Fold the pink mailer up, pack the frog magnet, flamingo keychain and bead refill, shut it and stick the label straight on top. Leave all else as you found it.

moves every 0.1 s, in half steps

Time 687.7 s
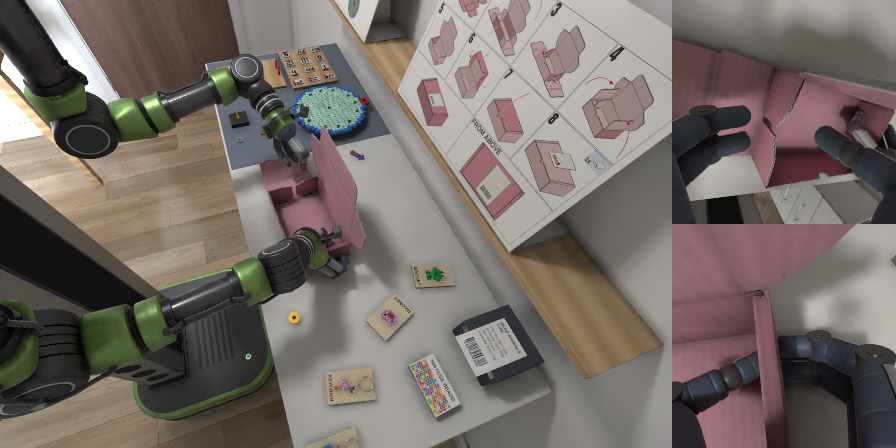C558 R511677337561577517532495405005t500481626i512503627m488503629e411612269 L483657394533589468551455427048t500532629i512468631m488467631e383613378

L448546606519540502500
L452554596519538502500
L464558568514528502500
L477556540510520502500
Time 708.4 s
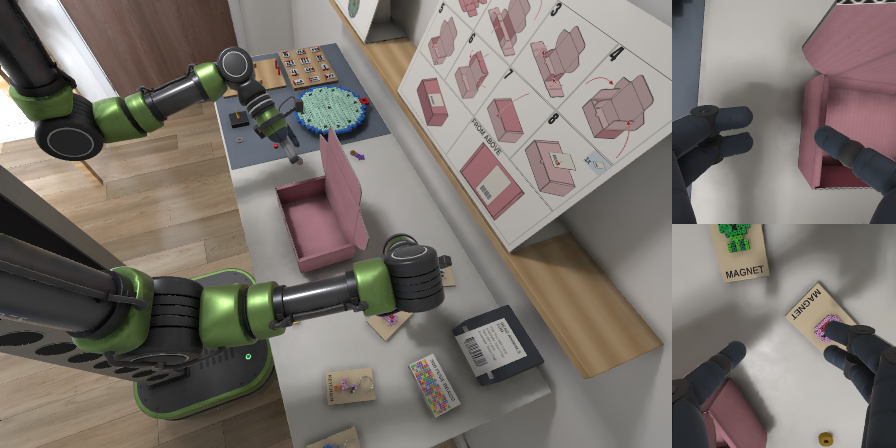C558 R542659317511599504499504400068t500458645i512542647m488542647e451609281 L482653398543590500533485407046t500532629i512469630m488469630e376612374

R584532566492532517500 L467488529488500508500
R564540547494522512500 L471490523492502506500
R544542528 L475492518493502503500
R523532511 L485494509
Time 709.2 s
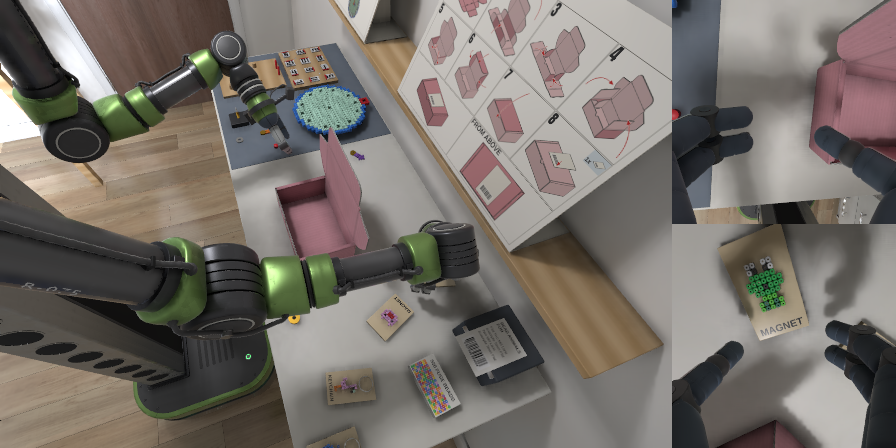C558 R556667327502600499484499401070t500456645i512543647m488543647e468601288 L476651403539592493533479408046t500532629i512469630m488469630e378613374

L500500500
hold
L500500500
R500498500 L500500500
hold
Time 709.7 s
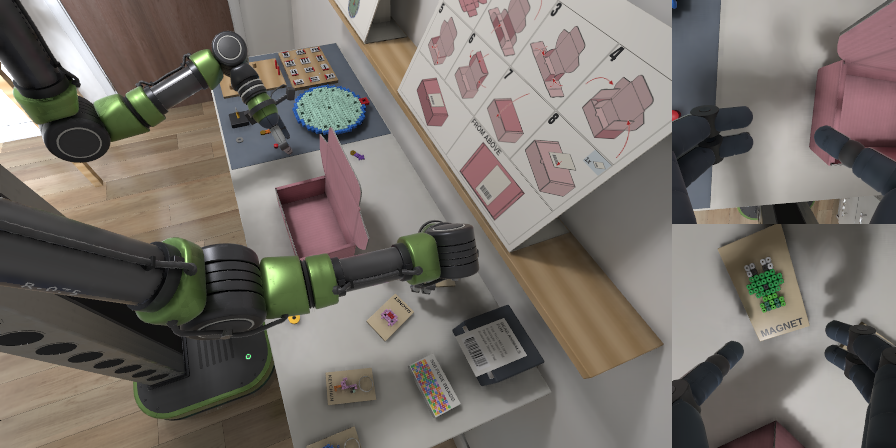C558 R556667327502600499484499401070t500456645i512543647m488543647e468602288 L476651403539592493533479408046t500532629i512469630m488469630e378613374

L500498500
hold
R497498499
hold
R502508499
R512524501
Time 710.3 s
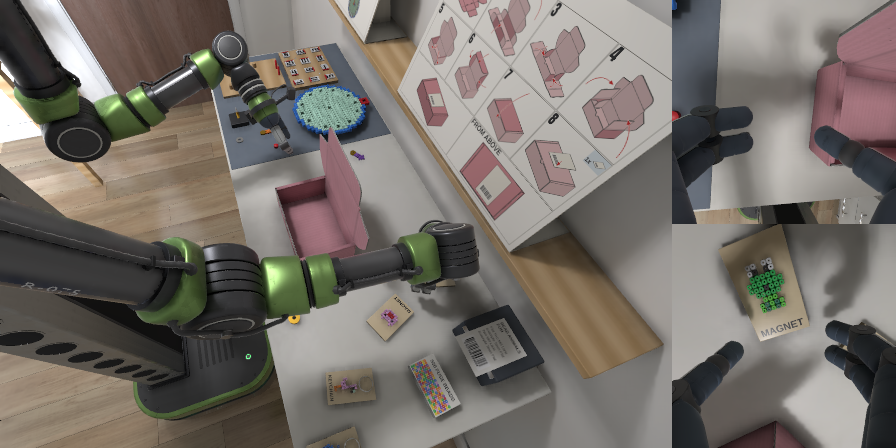C558 R556668327502600499484499401070t500456645i512543647m488543647e469601288 L476651403539592493533479408046t500532629i512469630m488469630e378613374

R516536501500498500500
R516540501
R510536502
R505528502
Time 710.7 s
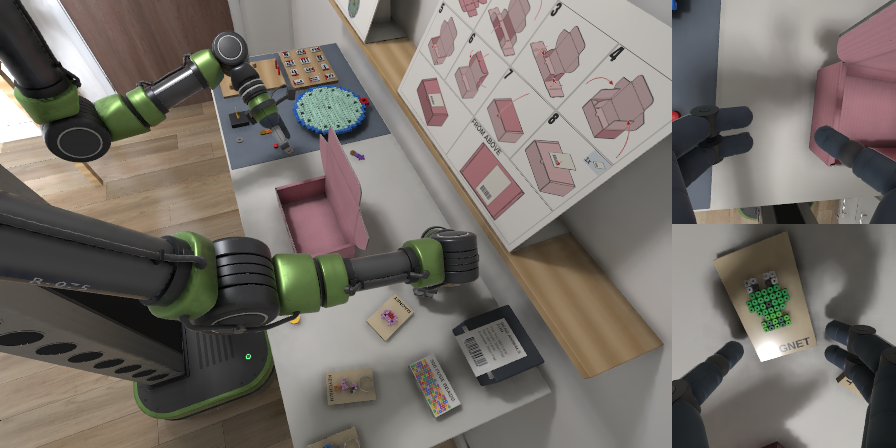C558 R559674327502600499485499401070t500456645i512543647m488543647e473598289 L476651403539592493533479408046t500532629i512469630m488469630e378613374

R500518500
hold
hold
hold
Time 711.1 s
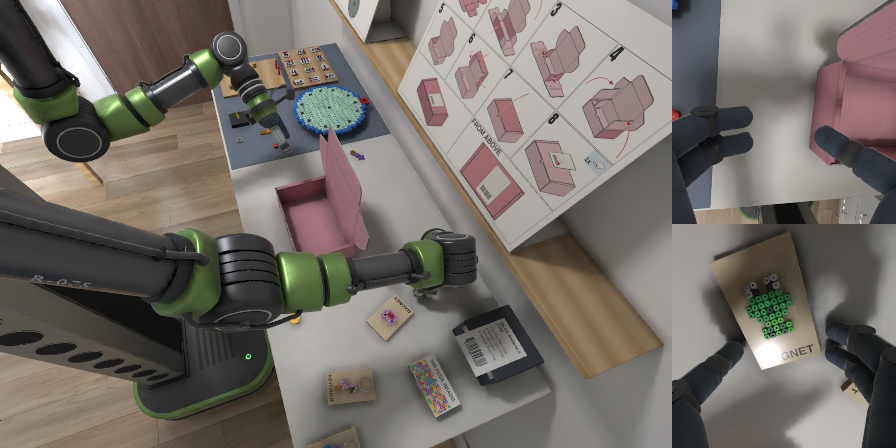C558 R559676327502600499485499401070t500456645i512543647m488543647e474598290 L476651403539592493533479408046t500532629i512469630m488469630e378613374

hold
Rt500505500i500495500m500495500
hold
Rt500505500
R497504499t500505500i500495500m500495500
Rt500505500i500495500
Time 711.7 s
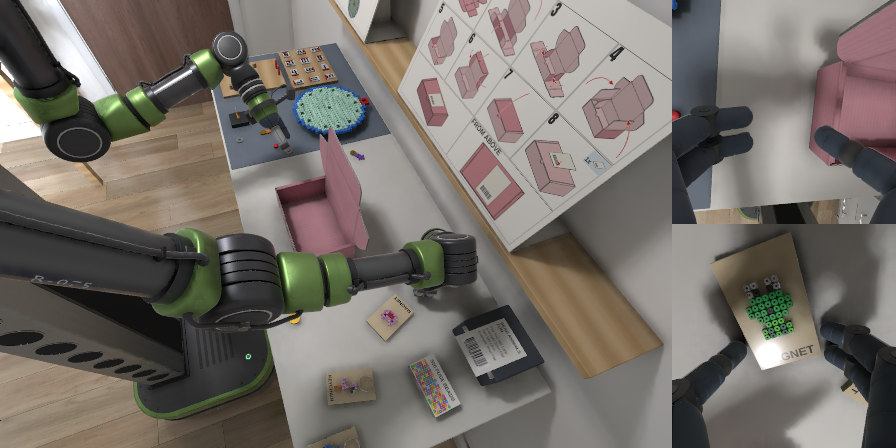C558 R559676327502600499485499401064t500459645i512538647m488542647e474598290 L476651403539592493533479408046t500532629i512469630m488469630e378613374

Rt500505500i500495500m500499500
Rt500505500i500495500
Rt500505500i500495500
Rt500505500i500495500
Rt500502500i500498499m500498500
Rt500504499i500496499m500496500
hold
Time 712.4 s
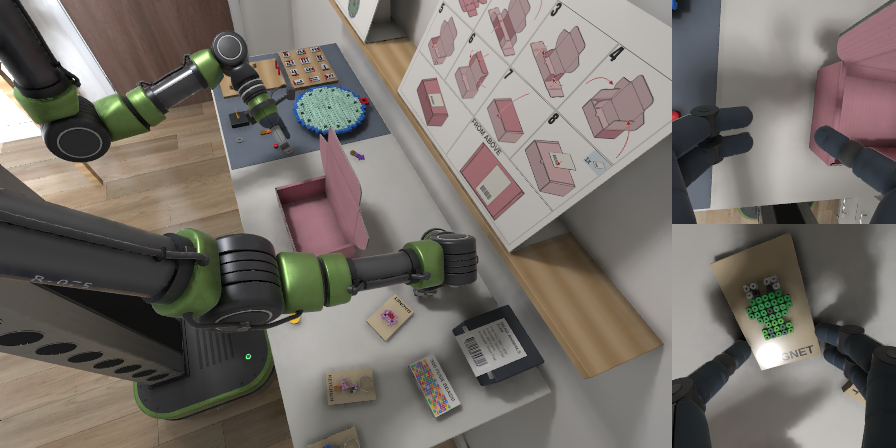C558 R559676327502600499485499401058t500463645i512534647m488542646e474598290 L476651403539592493533479408046t500532629i512469630m488469630e378613374

Rm500495500
Rt500504500m500496500
R497500499
R497494499
R495486498
R492472497t500504500i500495500
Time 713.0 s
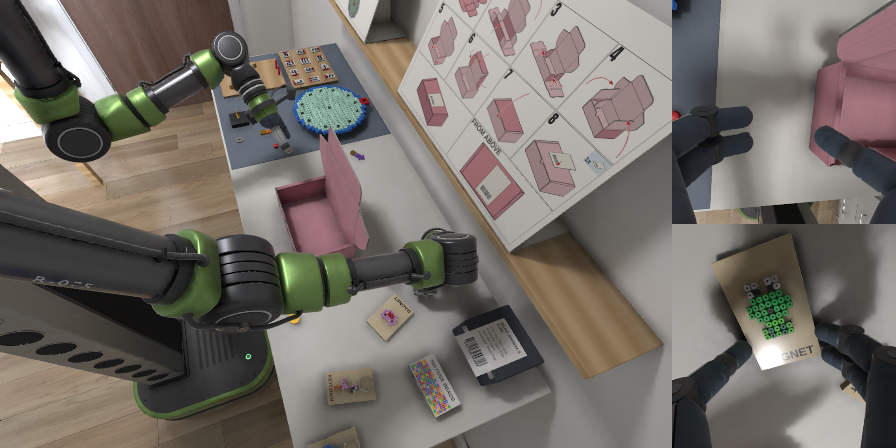C558 R559675327502600499485499401056t500464645i512534647m488540646e474598289 L477651403539592493533479408046t500532629i512469630m488469630e378613374

R487458495
R479450492
R479454492
R484470494
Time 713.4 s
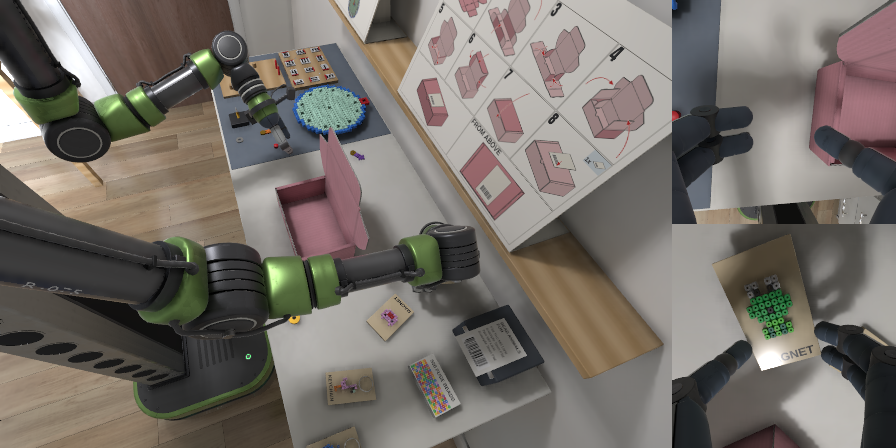C558 R556668326502600499485499401056t500464645i512534647m488540646e469601288 L476651403539592493533479408046t500532629i512469630m488469630e378613374

hold
hold
hold
hold
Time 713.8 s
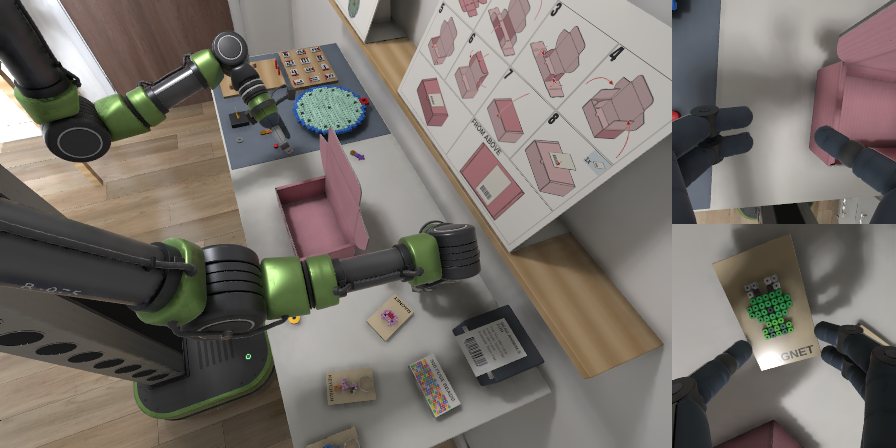C558 R556667326502600499485499401056t500464645i512534647m488540646e468601288 L476651403539592493533479408046t500532629i512469630m488469630e378613374

R485476496506500493500
R470450492510500484500
R450422488518500476500
R437402488519500471500
